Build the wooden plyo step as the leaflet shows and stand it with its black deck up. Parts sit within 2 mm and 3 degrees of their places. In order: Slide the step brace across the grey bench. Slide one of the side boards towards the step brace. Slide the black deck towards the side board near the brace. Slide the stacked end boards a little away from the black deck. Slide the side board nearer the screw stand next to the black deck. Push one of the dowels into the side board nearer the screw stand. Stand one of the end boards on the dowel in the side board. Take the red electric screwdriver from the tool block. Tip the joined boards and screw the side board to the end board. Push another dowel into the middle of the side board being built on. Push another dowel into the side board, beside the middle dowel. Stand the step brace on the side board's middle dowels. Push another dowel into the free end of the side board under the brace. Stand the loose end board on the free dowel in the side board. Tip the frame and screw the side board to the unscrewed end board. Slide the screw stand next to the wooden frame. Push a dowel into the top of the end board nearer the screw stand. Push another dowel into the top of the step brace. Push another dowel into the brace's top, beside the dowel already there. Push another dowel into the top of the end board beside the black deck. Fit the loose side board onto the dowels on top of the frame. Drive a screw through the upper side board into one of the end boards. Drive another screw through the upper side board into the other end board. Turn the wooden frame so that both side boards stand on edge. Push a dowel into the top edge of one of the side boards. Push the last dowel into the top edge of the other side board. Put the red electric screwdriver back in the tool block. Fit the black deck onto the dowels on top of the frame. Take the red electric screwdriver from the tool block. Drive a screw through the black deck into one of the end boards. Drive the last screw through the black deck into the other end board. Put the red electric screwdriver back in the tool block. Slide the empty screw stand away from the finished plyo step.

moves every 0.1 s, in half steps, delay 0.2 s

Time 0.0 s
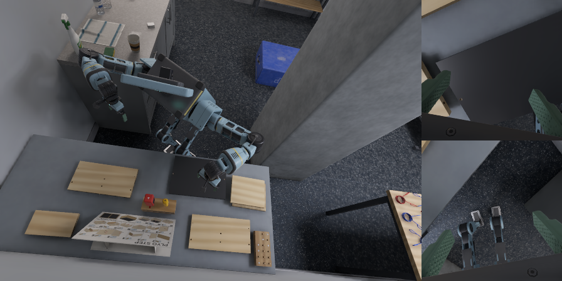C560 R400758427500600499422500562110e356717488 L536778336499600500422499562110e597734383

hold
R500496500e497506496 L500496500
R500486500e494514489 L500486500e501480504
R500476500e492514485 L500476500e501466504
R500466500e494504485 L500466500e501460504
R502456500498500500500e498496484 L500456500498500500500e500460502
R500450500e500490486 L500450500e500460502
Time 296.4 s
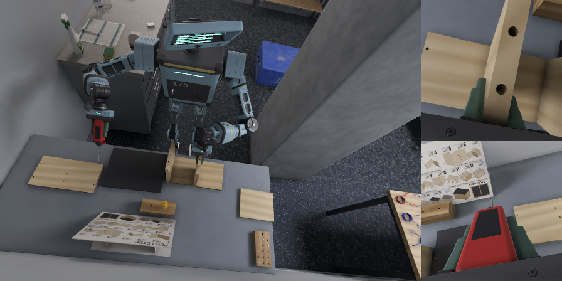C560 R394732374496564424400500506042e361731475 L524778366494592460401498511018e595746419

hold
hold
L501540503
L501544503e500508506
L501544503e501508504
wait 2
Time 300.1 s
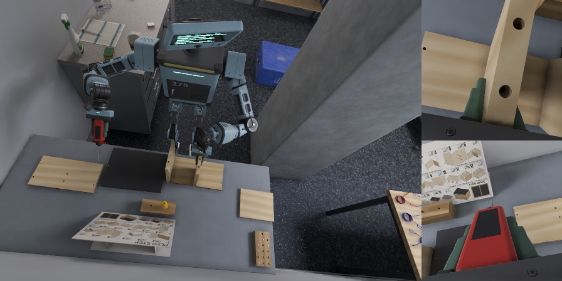C560 R394732374496564424400500506042e361731475 L523782366494591459401498511018e595747420

L499502502
hold
hold
hold
L499502502504500501522
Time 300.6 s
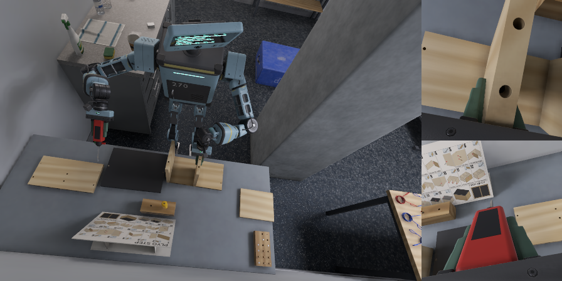C560 R394731374495564423400500506042e361731475 L523782366494591459401498511018e595747420

hold
hold
hold
L502500501
L502486507
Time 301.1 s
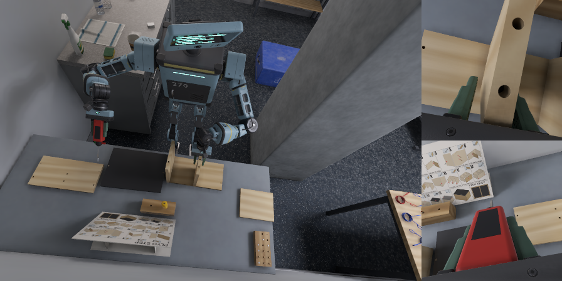C560 R394731374495564423400500506042e361731475 L523781366493592460401497510040e595747420

L503468516498500499500
L502448524e511480493
L505436529e510474489
L506428532500500500500e506474487
L506428534e510464484
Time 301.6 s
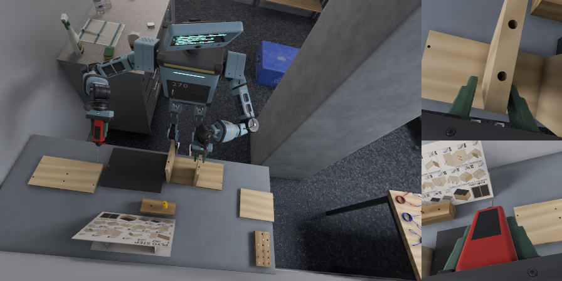C560 R394732374496564423400500506042e361731475 L524774369494591459401498511040e597745419

L504440527e513454481
L504460520e511456485
L502482511e507474492
hold
L500502500
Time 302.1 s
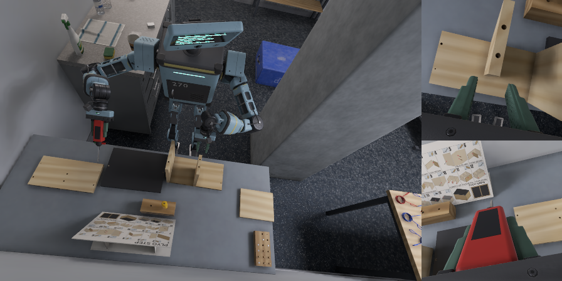C560 R394732374496564424400500506042e361731475 L525757377494591459401498511040e599734415

hold
hold
B500502498
B500504495
B500507491
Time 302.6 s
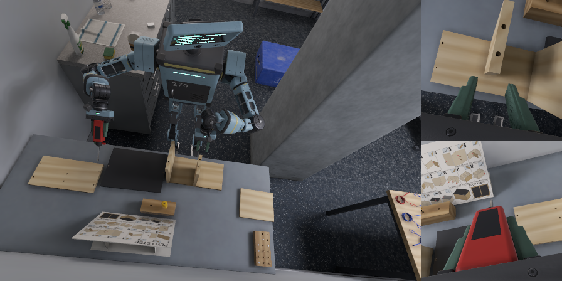C560 R394732374495564424400500506042e361731475 L525756377494591459401498511040e600733414

B500511488
B500515484
B500517481
B500519478
B500522474
